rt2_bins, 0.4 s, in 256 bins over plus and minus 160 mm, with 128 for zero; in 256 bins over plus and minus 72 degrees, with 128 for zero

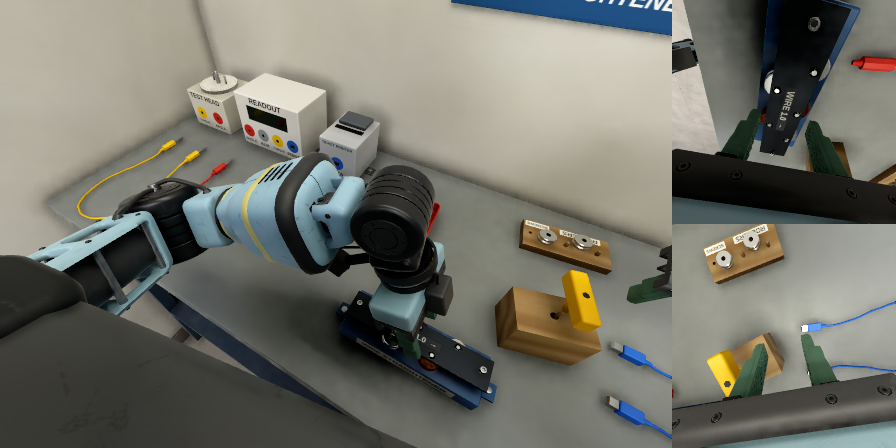R 466 -282 146, 34 -6 -94, -17 -99 0, 40. L 365 -24 74, -7 -34 -94, 98 -18 -1, 53. Base. Camera 174 28 484, 61 23 -76, 36 -93 0

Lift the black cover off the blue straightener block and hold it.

0 128 128 128 128 128 128 162 128 128 117 128 128 128 132 128 128 128
